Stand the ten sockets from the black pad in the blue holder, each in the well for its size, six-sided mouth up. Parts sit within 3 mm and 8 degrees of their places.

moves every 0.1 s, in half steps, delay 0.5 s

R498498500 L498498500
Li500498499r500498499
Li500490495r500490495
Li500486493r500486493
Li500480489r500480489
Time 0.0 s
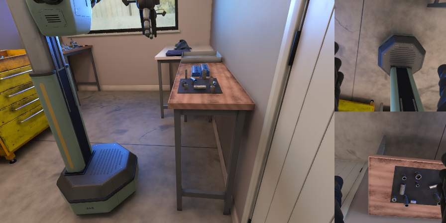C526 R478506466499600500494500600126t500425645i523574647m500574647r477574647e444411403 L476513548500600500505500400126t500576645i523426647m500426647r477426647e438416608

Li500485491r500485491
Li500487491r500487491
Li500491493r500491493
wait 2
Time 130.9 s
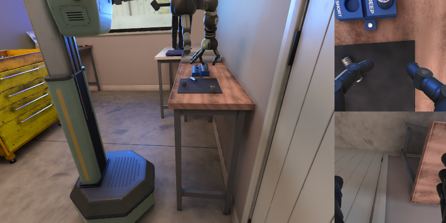C526 R512515404499600500494500600126t500425645i523574647m500574647r477574647e464423351 L560554522503599514597501474042t500531645i523398629m500471647r477400631e500454548

L484522404443482502500
L484528406445482503500
L486530414449484501500
L490530431458488499500
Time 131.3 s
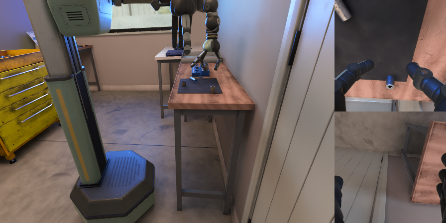C526 R512515404499600500494500600126t500425645i523574647m500574647r477574647e464423351 L558556499496596472599501486042t500531645i523398629m500471647r477399631e499461554

L492530454472492497500
L492526474484494497500
L494514489
hold
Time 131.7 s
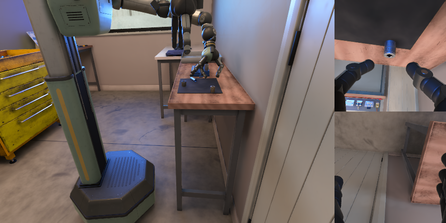C526 R512515404499600500494500600126t500425645i523574647m500574647r477574647e464423351 L555560478499577437600501499042t500531645i523398629m500471647r477399631e495477562

L498500502498500500500
hold
hold
L498508502t500499501m500502500r500498498
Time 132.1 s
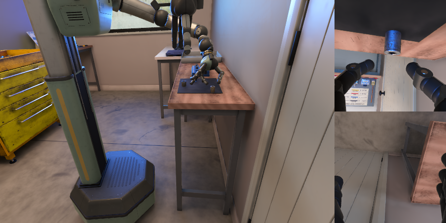C526 R512515404499600500494500600126t500425645i523574647m500574647r477574647e464423351 L555566469504565424600500505042t500531645i523398629m500471647r477399631e491490562

L500518502t500496501m500506500
L498524502t500492500m500509500
L498522502t500489500m500511500r500498498
L498516502t500488500m500511500
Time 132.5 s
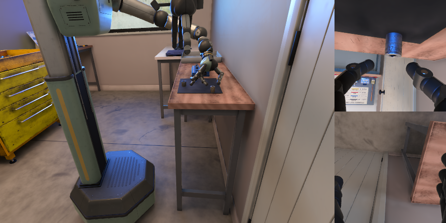C526 R512515404499600500494500600126t500425645i523574647m500574647r477574647e464423351 L555566469504564423600500505042t500531645i523398629m500471647r477399631e490491562

L500506502t500495500m500506500
Lt500494500m500502500
Lt500492497i500502502m500514495r500499499
Lt500484493i500505504m500526487r500502501
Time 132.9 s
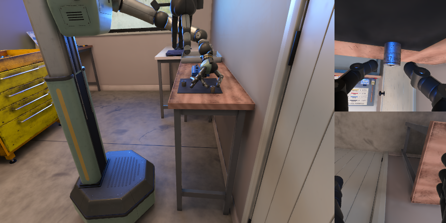C526 R512515404499600500494500600126t500425645i523574647m500574647r477574647e464423351 L555570469504564423600500505032t500526645i523398629m500477647r477399631e490492560

Lt500480490i500506505m500533482r500505504
Lt500482492i500506505m500530485r500506505
Lt500481491i500506505m500531484r500505503
Lt500480491i500507505m500533483r500503502
Li500507504r500502502
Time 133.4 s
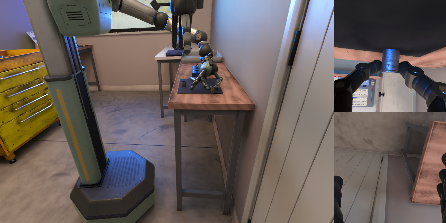C526 R512515404499600500494500600126t500425645i523574647m500574647r477574647e464423351 L555572469504564423600500505019t500519645i523398629m500482647r477400632e490493559

Lt500479491i500507504m500533482r500506503
Li500507504r500504502
Li500507504r500501500
Lt500480491i500507504
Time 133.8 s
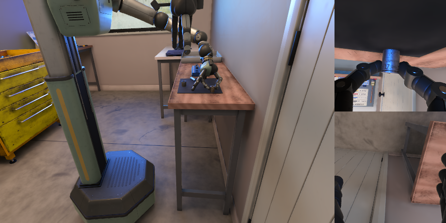C526 R512515404499600500494500600126t500425645i523574647m500574647r477574647e464423351 L555572469504564423600500505016t500518644i523405635m500484646r477408638e490493559

Li500507504
hold
L498490502
L498476502502500500500
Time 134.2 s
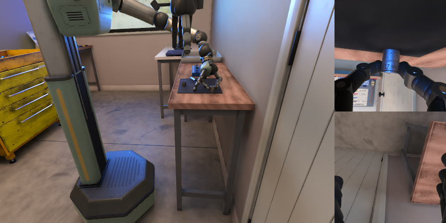C526 R512515404499600500494500600126t500425645i523574647m500574647r477574647e464423351 L555572469504564423600500505016t500518644i523413640m500484646r477416643e490493559

L495464507510506500500
L487460518526514500500
L481464527538522501500
L476468532549526498500
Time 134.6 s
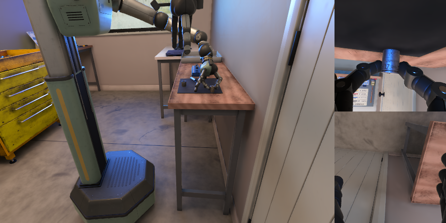C526 R512515404499600500494500600126t500425645i523574647m500574647r477574647e464423351 L555572469504564423600500505016t500518644i523418643m500484646r477417644e490493559

L474476534554528495500
L474482536556530493500
L473488538556530491500
L474490536555530489500
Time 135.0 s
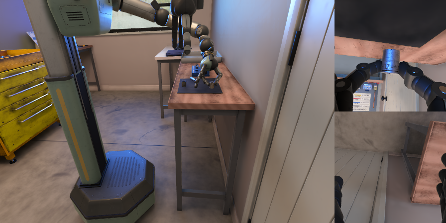C526 R512515404499600500494500600126t500425645i523574647m500574647r477574647e464423351 L554566471500571429600500500016t500518644i523422645m500484646r477417644e493487560

L472496536553530485500
L472500536552530483500
L470504533550530480500e503460434
L470508535551530476500e498458427
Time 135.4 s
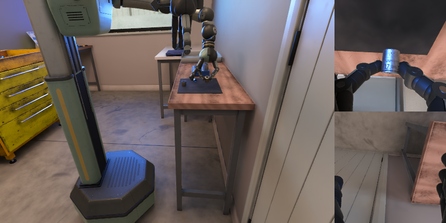C526 R512515404499600500494500600126t500425645i523574647m500574647r477574647e464423351 L549562478492592461598501480016t500518644i523422645m500484646r477417644e499471551

L470514535549530474500
L470520535545530473500
L472530532539526474500
L477542527532522477500
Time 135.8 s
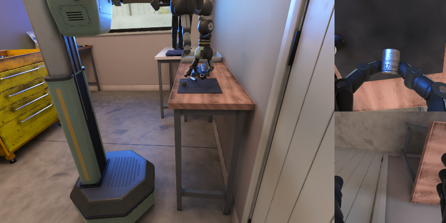C526 R512515404499600500494500600126t500425645i523574647m500574647r477574647e464423351 L544561486498600500592502460016t500518644i523422645m500484646r477417644e501461538

L485542518521514483500
L490536508510508492500e495542481
L495522503
hold
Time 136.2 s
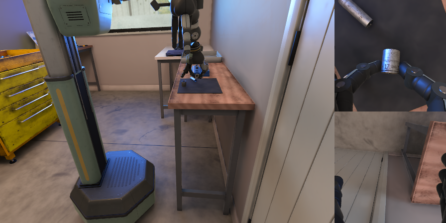C526 R512515404499600500494500600126t500425645i523574647m500574647r477574647e464423352 L538564494520592533581504441016t500518644i523422645m500484646r477417644e500455525

hold
hold
Lt500484494m500526488r500494496
L498498502t500495498m500509497r500498499
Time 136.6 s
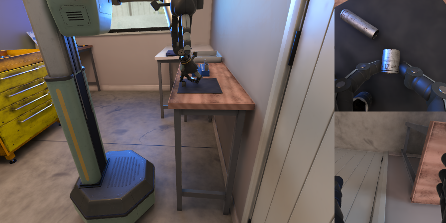C526 R512515404499600500494500600126t500425645i523574647m500574647r477574647e464423352 L535573498535582544574504433016t500518644i523422645m500484646r477417644e499463517

Lt500501500m500500501r500499500
Lm500499500
L498496502t500501500r500501500
L498494502498500502500m500500499
L499494504493500507500t500503500i500496498m500497499r500498499
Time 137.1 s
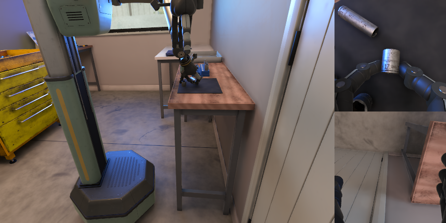C526 R512515404499600500494500600126t500425645i523574647m500574647r477574647e464423352 L535574498535582544574504433016t500518644i523422645m500484646r477417643e499464517

L501494506485498514500t500507500i500489494m500493499r500491494
L505492509474498522500t500511500i500484490m500490499r500487491
L506492513462498530500t500507500i500484489m500493500r500489492
L508494514455498535500i500487491
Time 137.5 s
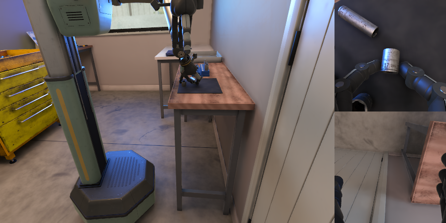C526 R512515404499600500494500600126t500425645i523574647m500574647r477574647e464423352 L535574498535582544574504433021t500520645i523422645m500481647r477416643e499464517

L508496514453498539500i500491493r500494496
L508496512450498540500i500495496r500496496
L510496514450498542500i500498498r500495495
L508500514450500540500i500496497r500494495
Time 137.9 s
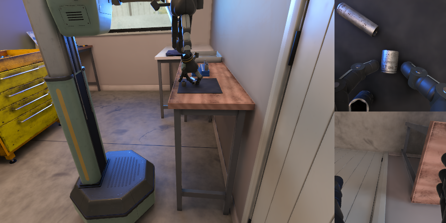C526 R512515404499600500494500600126t500425645i523574647m500574647r477574647e464423352 L536573499527590535574505433032t500525645i523413640m500476646r477411640e501460526

L508502514452498541500
L506504513457498535500i500498498
L507502509465500528500
L503502507474500522500
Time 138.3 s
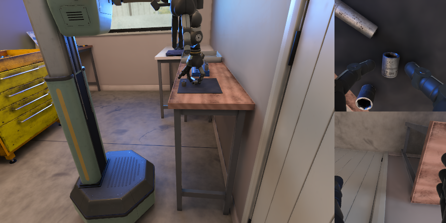C526 R512515404499600500494500600126t500425645i523574647m500574647r477574647e464423352 L537572500499600503574502433039t500529645i523400632m500472646r477403634e500460548

L500500502481500515500
L498500502
hold
hold
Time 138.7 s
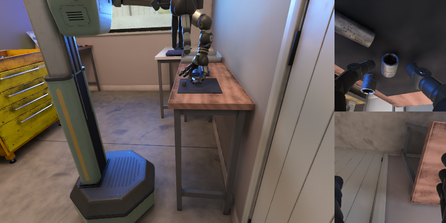C526 R512515404499600500494500600126t500425645i523574647m500574647r477574647e464423351 L539573503472591470574501433039t500529645i523398629m500472646r477397629e499468553

hold
hold
hold
L494500501
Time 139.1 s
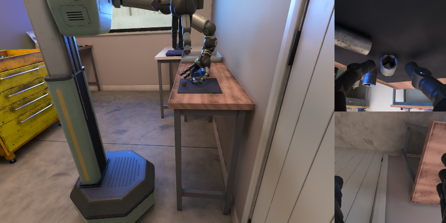C526 R512515404499600500494500600126t500425645i523574647m500574647r477574647e464423351 L540573503461582458574500433039t500529645i523398629m500472646r477397629e499473546

hold
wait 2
L495502503500502500500t500497500m500503500
L495506503500504500500t500493500m500507500
L495506503498504500500t500490500m500510500
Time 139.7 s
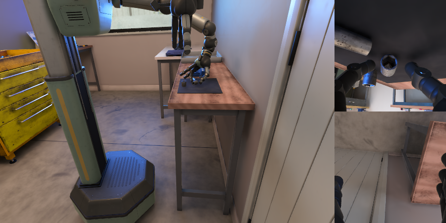C526 R512515404499600500494500600126t500425645i523574647m500574647r477574647e464423351 L540573503461582458574500433039t500529645i523398629m500472646r477397629e499473546

Lt500488500m500511500
L495500503500502500500t500497499m500505499r500501501
Lt500489496i500504503m500516494r500503503
Lt500481492i500506505m500527487r500506505
Lt500479491i500506505m500529485r500508506
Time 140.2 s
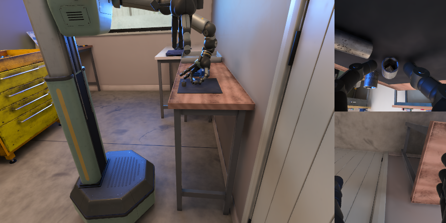C526 R512515404499600500494500600126t500425645i523574647m500574647r477574647e464423351 L539574503460582458573500431031t500526645i523398629m500476647r477397629e499474545

Lt500485495i500506505m500519492r500507505
Lt500485494i500506505m500520491r500506505
Lt500488495i500507505m500517493r500507504
Lt500485494m500520491r500507504
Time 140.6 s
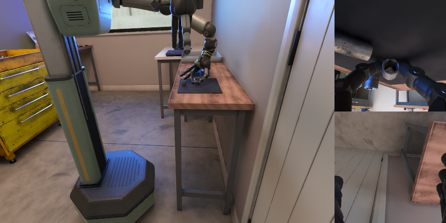C526 R512515404499600500494500600126t500425645i523574647m500574647r477574647e464423351 L539575503460582459572500430018t500520644i523400631m500484646r477399630e499474545

L498498502t500482493i500506504m500525488r500504503
L498484502500500498500t500480491i500507504m500529485
L497470506503500494500t500477490i500507504m500532483
L499458528515502484500t500480491i500507504m500528485
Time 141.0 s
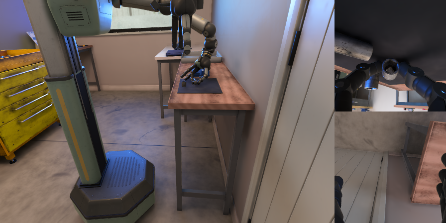C526 R512515404499600500494500600126t500425645i523574647m500574647r477574647e464423351 L539575504460582459572500430017t500519644i523405636m500484646r477406637e499474545

L501452553527506472500t500486495i500507504m500520492r500501500
L504456570537508464500t500490496i500507504m500515494r500501500
L505464576540510458500t500491497m500514495
L505470580542510455500r500503502
